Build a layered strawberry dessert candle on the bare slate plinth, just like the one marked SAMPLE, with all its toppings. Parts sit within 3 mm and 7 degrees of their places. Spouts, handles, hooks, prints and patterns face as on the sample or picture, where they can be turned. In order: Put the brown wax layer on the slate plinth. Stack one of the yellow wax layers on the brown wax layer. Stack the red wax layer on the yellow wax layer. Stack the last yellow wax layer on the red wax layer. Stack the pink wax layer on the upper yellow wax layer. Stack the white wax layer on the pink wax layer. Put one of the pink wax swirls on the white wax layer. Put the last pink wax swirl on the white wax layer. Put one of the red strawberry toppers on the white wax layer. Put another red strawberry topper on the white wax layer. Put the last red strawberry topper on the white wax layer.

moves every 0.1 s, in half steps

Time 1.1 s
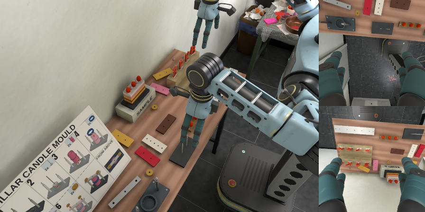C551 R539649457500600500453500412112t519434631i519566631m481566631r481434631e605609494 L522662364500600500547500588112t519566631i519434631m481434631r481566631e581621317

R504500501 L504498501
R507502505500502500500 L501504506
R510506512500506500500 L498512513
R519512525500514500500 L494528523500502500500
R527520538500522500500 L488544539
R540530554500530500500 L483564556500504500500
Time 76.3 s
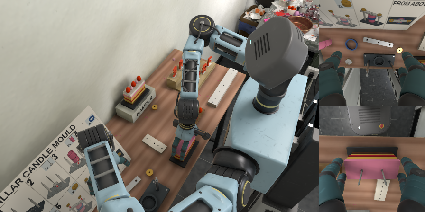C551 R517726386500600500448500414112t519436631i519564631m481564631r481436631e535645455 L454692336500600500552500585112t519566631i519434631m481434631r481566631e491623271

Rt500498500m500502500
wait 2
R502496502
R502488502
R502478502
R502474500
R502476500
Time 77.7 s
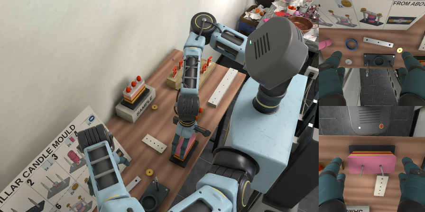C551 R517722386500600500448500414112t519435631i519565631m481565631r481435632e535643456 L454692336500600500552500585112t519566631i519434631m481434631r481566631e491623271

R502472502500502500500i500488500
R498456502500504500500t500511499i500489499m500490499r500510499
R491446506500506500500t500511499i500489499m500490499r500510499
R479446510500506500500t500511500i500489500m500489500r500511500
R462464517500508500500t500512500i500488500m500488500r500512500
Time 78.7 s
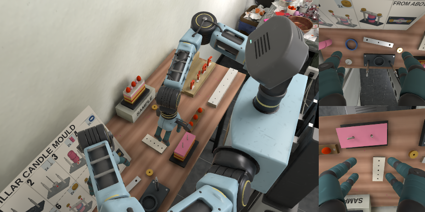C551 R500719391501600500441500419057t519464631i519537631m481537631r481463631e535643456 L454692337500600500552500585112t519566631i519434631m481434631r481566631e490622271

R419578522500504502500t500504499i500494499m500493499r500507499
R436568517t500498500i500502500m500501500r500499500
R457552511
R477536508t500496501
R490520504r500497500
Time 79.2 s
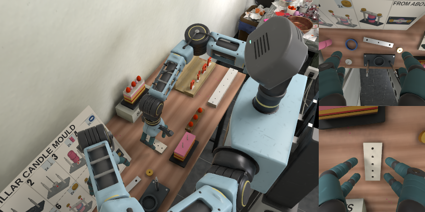C551 R487732395501600500440501420053t519465631i519534631m481534631r481467631e531652451 L454692337500600500552500585112t519566631i519434631m481434631r481566631e491622271

hold
R502502500500502502500
hold
hold
hold
R502506502
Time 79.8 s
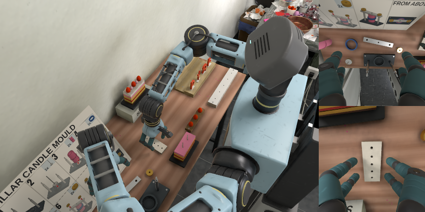C551 R486733395500600500439500421054t519465631i519535631m481534631r481465631e531652451 L454692336500600500552500585112t519566631i519434631m481434631r481566631e491622271

R502514502
R502526502
R502532502
R502530500
R502524500
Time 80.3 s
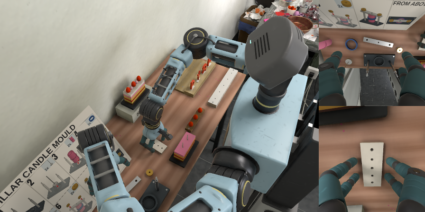C551 R486738395500600500439500421054t519465631i519535631m481535631r481465631e530655450 L454692336500600500552500585112t519566631i519434631m481434631r481566631e491622271

hold
R502506502
hold
hold
Rt500511500i500489500m500490500r500511500
Rt500504500i500494500m500494500r500506500
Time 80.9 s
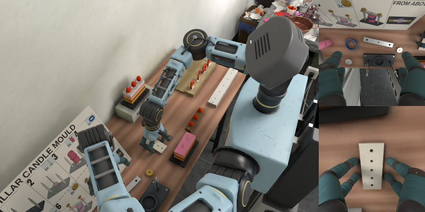C551 R486740395500600500439500421054t519465631i519535631m481535631r481465631e530656450 L454692336500600500552500585112t519566631i519434631m481434631r481566631e491622271

Rt500509498i500487498m500487498r500512498
Rt500513497i500482496m500481496r500518496
Rm500482496
Ri500485496m500483496r500516496
R504500501i500485496r500516496
hold
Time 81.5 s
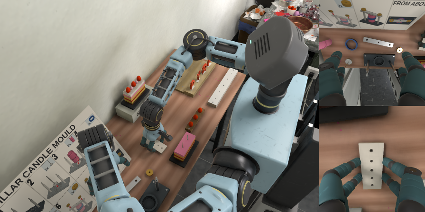C551 R486740395500600500439500421037t519473630i519526630m481527631r481474631e530656450 L454692336500600500552500585112t519566631i519434631m481434631r481566631e491622271

R504494501
R504486501500502500500
R504472499500508500500e500482502 Le498500502
R502460500500516500500e503476504
R504448499500526500500e505466505
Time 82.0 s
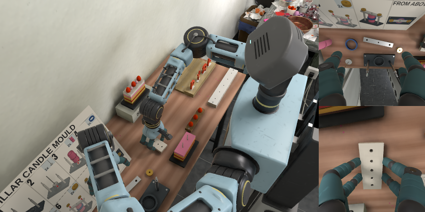C551 R486735395500600500435500424037t519473630i519526630m481527631r481474631e531654451 L454692337500600500552500585112t519566631i519434631m481434631r481566631e491622271

R506440499500534500500
R514438498500542500500
R524440496500546500500
R535444492500550500500
R545448488500550500500
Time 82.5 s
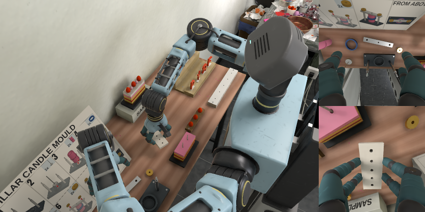C551 R490723394500600500414500448037t519473630i519526630m481527631r481474631e533647453 L454692337500600500552500585112t519566631i519434631m481434631r481566631e491622271

R550452485500550500500
R554454485500550500500
R556456486500550498500e516464511
R556456486500550498500
R556456486500550500500
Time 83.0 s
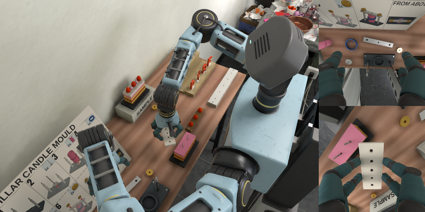C551 R500715391500600500402500479037t519473630i519526630m481527631r481474631e536639455 L454692336500600500552500585112t519566631i519434631m481434631r481566631e491622271

R556456484500550500500
R558458484500550500500
R556456484500550498500
R554462487500550498500
R549472488500550498500e512472500
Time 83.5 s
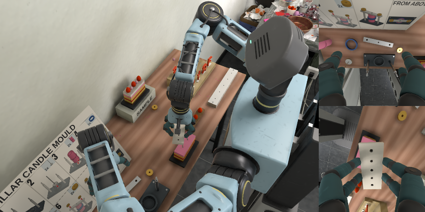C551 R511706387500600501401500515037t519473630i519526630m481527631r481474631e539633456 L454692336500600500552500585112t519566631i519434631m481434631r481566631e491622271

R541490491500550500500e510476496
R531508493500548500500
R521524494500542500500
R514536498498534498500
R508536499498524500500
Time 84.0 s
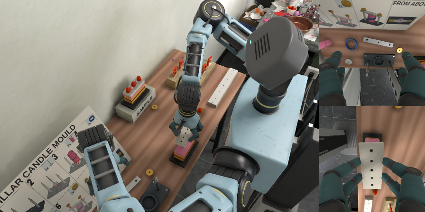C551 R517708386500600500412500548037t519473630i519526630m481527631r481474631e539630455 L454692336500600500552500585112t519566631i519434631m481434631r481566631e491623271

R504532501500516500500
R504520501500508500500
hold
hold
hold
R502502502
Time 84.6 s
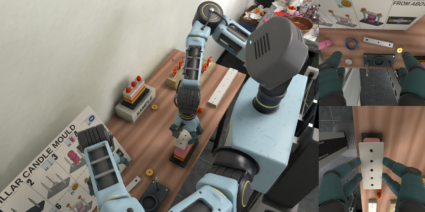C551 R517712386500600500415500553037t519473630i519526630m481527631r481474631e538632455 L454692336500600500552500585112t519566631i519434631m481434631r481566631e491623271

R502506500500502500500
R502512500
R502518500
R502526502
R502534502
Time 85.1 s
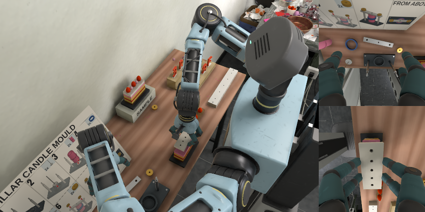C551 R517716386501600500415500553037t519473630i519526630m481527631r481474631e537633454 L454692336500600500552500585112t519566631i519434631m481434631r481566631e491623271

R502542502
R502544502500500502500
R504536501
R504524499e493506493
R502512500e498498498
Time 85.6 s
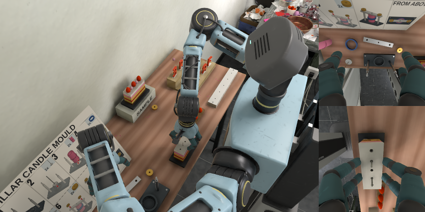C551 R517723386500600500415500553037t519473630i519526630m481527631r481474631e535637453 L454692336500600500552500585112t519566631i519434631m481434631r481566631e491623271

hold
R502502502
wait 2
Rt500505499i500492498m500492498r500508498
Rt500501500i500501500m500501500r500501500
Rt500498500i500502500m500502500r500498500
Rt500496500i500504500m500504500r500496500
Rt500493500i500507500m500507500r500492500
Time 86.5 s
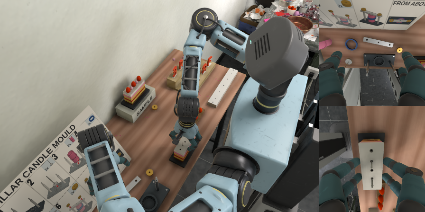C551 R517724386500600500415500553042t519471630i519529630m481529631r481472631e535636452 L454692336500600500552500585112t519566631i519434631m481434631r481566631e491623271

Rt500493500i500507500
Rt500496500
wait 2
Rt500500501i500500501
R502492502
R502482502
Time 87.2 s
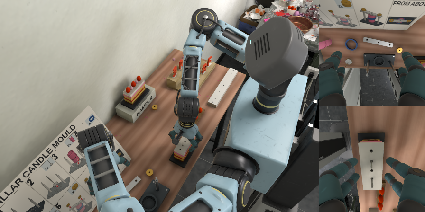C551 R517723386500600500415500553054t519465631i519535631m481535631r481465631e535636453 L454692336500600500552500585112t519566631i519434631m481434631r481566631e491623271

R502468500
R502456500
R502454500
R504462501
R504474501
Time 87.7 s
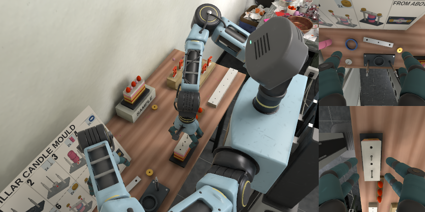C551 R517716386500600500415500553054t519465631i519535631m481535631r481465631e537633454 L454692336500600500552500585112t519566631i519434631m481434631r481566631e491623271

hold
hold
hold
hold
R502496500t500512500i500488500m500488501r500512501
R502490502
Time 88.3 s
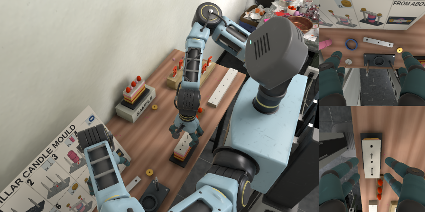C551 R517714386500600500415500553044t519470632i519531632m481531631r481469631e538632454 L454692336500600500552500585112t519566631i519434631m481434631r481566631e491623271

R503478504500496500500t500512499i500488499m500488500r500512500
R502466512500494500500t500506500m500494500r500506500
R503456528498490500500t500501499i500498499m500498499r500502499
R502452548498488500500t500508498i500487497m500487496r500513496
R501458579498486500500t500502500i500497500m500497500r500503500
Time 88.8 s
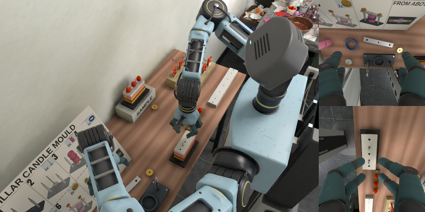C551 R517707389500600500413500549026t519479630i519521630m481521631r481479631e542631459 L454692336500600500552500585112t519566631i519434631m481434631r481566631e491623271

R501466601500488500500t500509498i500488497m500486496r500514496e579498572
R503476621500490500500t500499501i500501501m500501501r500499501e594506575
R502482632500492500500t500498501i500503501m500503501r500497501
R503486637500492500500i500506502
R502488640502492500500
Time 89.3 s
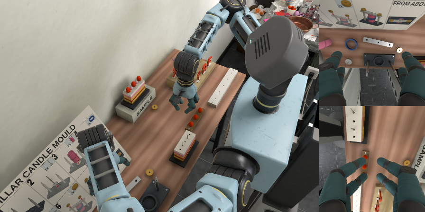C551 R517701416499600498409500542021t519481631i519518631m481518631r481482631e562633475 L454692337500600500552500585112t519566631i519434631m481434631r481566631e491622271

R502488640502492500500
R502490640502494500500
R500488640502492500500e588528525
R502490640502492500500e578524517
R500488640502490500500e567520511
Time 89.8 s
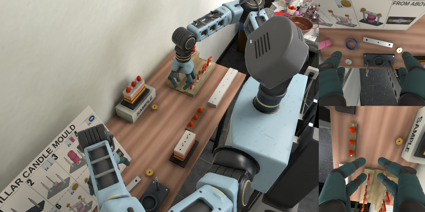C551 R517699443499600497407500537023t519481631i519519631m481519631r481481631e583640483 L454692337500600500552500585112t519566631i519434631m481434631r481566631e491622271

R500490640502486502500e556520507
R498492640502482502500
R498496638500478502500
R498504638500474500500
R497514636500472500500
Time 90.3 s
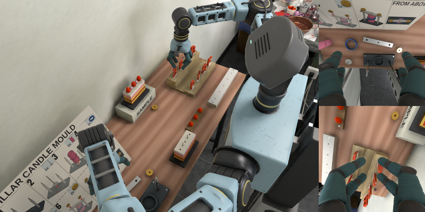C551 R516698471499600496403500524023t519481631i519519631m481519631r481481631e593644484 L454692337500600500552500585112t519566631i519434631m481434631r481566631e491623271

R495524637500470500500
R495530637500468500500
R495534637500466500500e472504501
R495536635500466500500e459500499
R495538633502466502500
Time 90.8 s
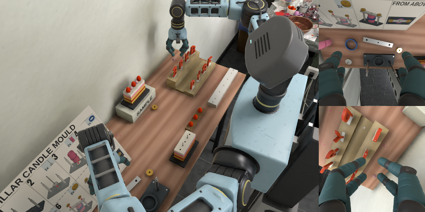C551 R515705503500600493400500499023t519481631i519519631m481519631r481481631e589646484 L454692337500600500552500585112t519566631i519434631m481434631r481566631e491623271

R496542629502468502500
R497552614505470503500
R496566594505474505500
R497580567505480505500
R497588543505484503500
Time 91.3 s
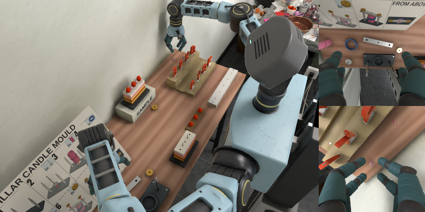C551 R514718524499600494402498480023t519481631i519519631m481519631r481481631e578651484 L454692337500600500552500585112t519566631i519434631m481434631r481566631e491623271

R500586522
R499576508502492502500
R500554502502496502500
R502532500
R502514498
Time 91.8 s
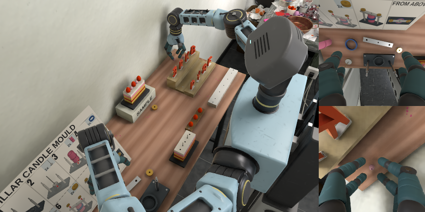C551 R514731526499600495403497476023t519481631i519519631m481519631r481481631e574657483 L454692337500600500552500585112t519566631i519434631m481434631r481566631e491623271

hold
hold
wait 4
R499496496
hold
hold
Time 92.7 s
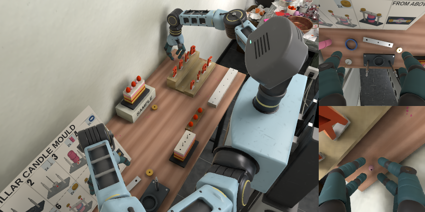C551 R514731525499600495403497476023t519481631i519519631m481519631r481481631e574657483 L454692337500600500552500585112t519566631i519434631m481434631r481566631e491623271

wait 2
R502506498
R502512498
R502524500
R502532500e485508495
R502536500
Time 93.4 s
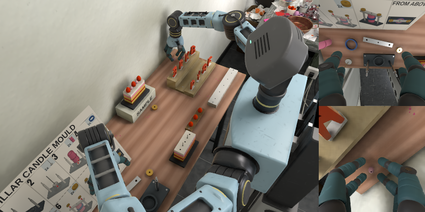C551 R514734525499600495403497476023t519481631i519519631m481519631r481481631e573659483 L454692337500600500552500585112t519566631i519434631m481434631r481566631e491623271

R502534498
R502526498 L502500498
R502518498
hold
hold
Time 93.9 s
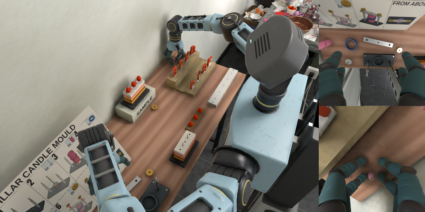C551 R514740525499600495403497476023t519481631i519519631m481519631r481481631e571661482 L454692337500600500552500585112t519566631i519434631m481434631r481566631e491622271

Rr500499501
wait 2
Rt500505500i500495500m500496500r500504500
hold
R504500499t500505500i500495500m500496500
Rt500505500i500495500m500496500r500504500
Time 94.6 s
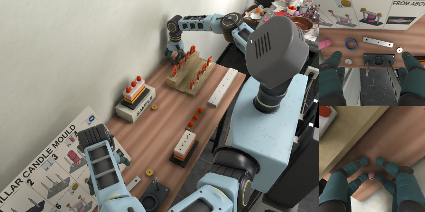C551 R514740525499600495403498476014t519485631i519515631m481516631r481483631e571661482 L454692337500600500552500585112t519566631i519434631m481434631r481566631e490622271

Rt500505500i500495500m500496500r500504500
Rt500505500i500495500m500496500r500499500
Rt500505500i500495500m500496500
Rt500505500i500495500m500501500r500499500
Rt500505500i500495500m500501500
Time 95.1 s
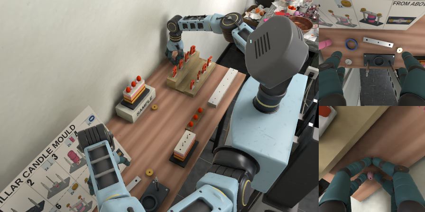C551 R514740525499600495403497476000t519493631i519509631m481512631r481483631e571660482 L454692337500600500552500585112t519566631i519434631m481434631r481566631e491622271

Rt500501499i500499499m500498499r500501500
Rt500503498i500495497m500492498r500506499
Rt500504498i500495497
Rt500505498i500493497m500492497r500507498
Rt500503499i500495499m500495498r500505499
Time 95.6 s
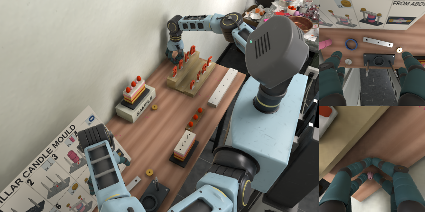C551 R514740525499600495403497476000t519495631i519507630m481510631r481483631e571660482 L454692337500600500552500585112t519566631i519434631m481434631r481566631e491622271

Rm500495498
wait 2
Ri500496498
R502496500
R502490500t500502499
R501476496
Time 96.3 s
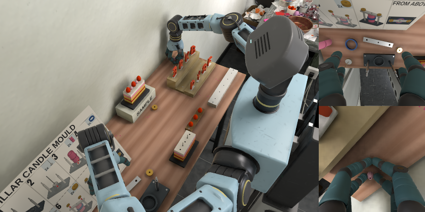C551 R514739526499600495403497476000t519494631i519507631m481510631r481483631e571660482 L454692337500600500552500585112t519566631i519434631m481434631r481566631e491622271

R498456488500502500500
R493438473
R486422456500504500500
R479412435500504498500
R472406418497504496500
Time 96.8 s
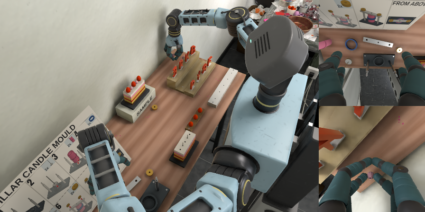C551 R512729521498600495403497477000t519494631i519507631m481510631r481483631e577654483 L454692337500600500552500585112t519566631i519434631m481434631r481566631e491622271

R465406403495504495500i500497498e504456497
R464410395495504495500
R468418388497504496500
R476430382498504498500
R487444376t500502499
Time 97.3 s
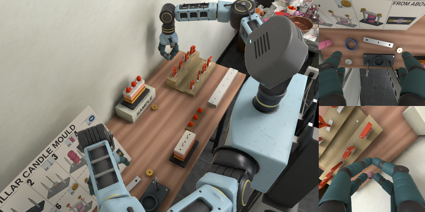C551 R505710501501600494402500480000t519494631i519507630m481510631r481483631e579646483 L454692337500600500552500585112t519566631i519434631m481434631r481566631e491622271

R496462369e510482498
R504476361498502500500e508484499
R510486356e502484498
R514492356e495486497
R516496355498502498500e485486495
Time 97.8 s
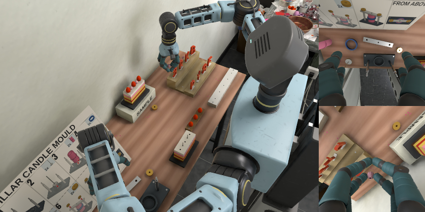C551 R505703470500600494402499482000t519494631i519507630m481510631r481483631e580643483 L454692337500600500552500585112t519566631i519434631m481434631r481566631e490622271

R517500353e477488494
R519502353e464488490
R519504353e457482487
R519506353498502500500
R519508353
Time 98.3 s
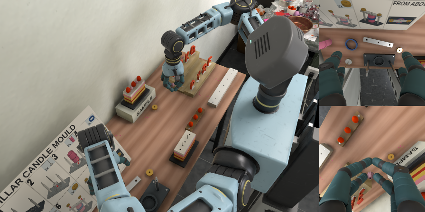C551 R508704440501600495402500483000t519494631i519507630m481510631r481483631e573639481 L454692337500600500552500585112t519566631i519434631m481434631r481566631e491622271

R519510353
R519512355496502499500
R519510355e413480452
R519510355
R519510353
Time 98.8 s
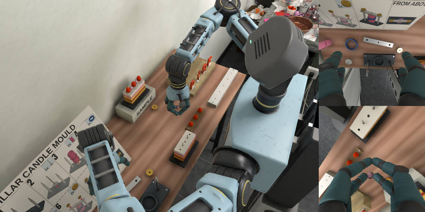C551 R511706410501600494401500484000t519494631i519507630m481510631r481483631e556635472 L454692337500600500552500585112t519566631i519434631m481434631r481566631e491622271

R518512355498502500500
R519514361
R517516377e423494416
R515516398496502501500
R511516425
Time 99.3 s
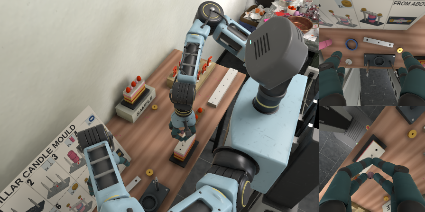C551 R514709385501600495401500485000t519494631i519507630m481510631r481483631e538633455 L454692336500600500552500585112t519566631i519434631m481434631r481566631e491622271

R508516452
R506514475
hold
hold
hold
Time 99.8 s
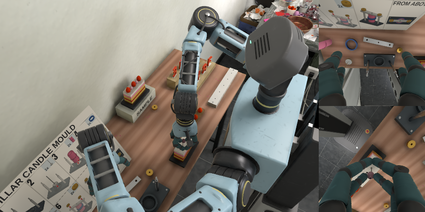C551 R515711376501600493401500486000t519494631i519507630m481510631r481483631e535634450 L454692336500600500552500585112t519566631i519434631m481434631r481566631e491622271

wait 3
R505500503t500501499
hold
hold
R502500502
R502500502
hold
Rt500502499
hold
R500502500
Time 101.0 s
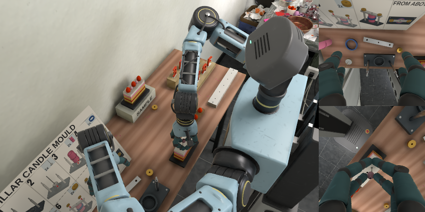C551 R515712377501600493401500486000t519494630i519507630m481510631r481483631e535634451 L454692336500600500552500585112t519566631i519434631m481434631r481566631e491622271

R500504500
R498508500
R500512502
R500516502
R502520502
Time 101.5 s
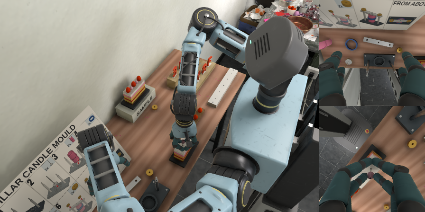C551 R515713377501600493401500486000t519494630i519507630m481510631r481483631e534635450 L454692336500600500552500585112t519566631i519434631m481434631r481566631e491622271

R502522500
R502524500
R502524500
R502520502
R502516502
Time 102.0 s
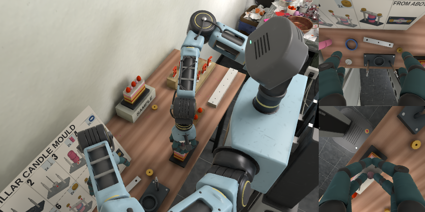C551 R514718377501600493401500486000t519494630i519507630m481510631r481483631e533637450 L454692336500600500552500585112t519566631i519434631m481434631r481566631e491622271

hold
hold
hold
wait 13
Ri500497499
R504498501t500497500i500502500m500499499r500503499
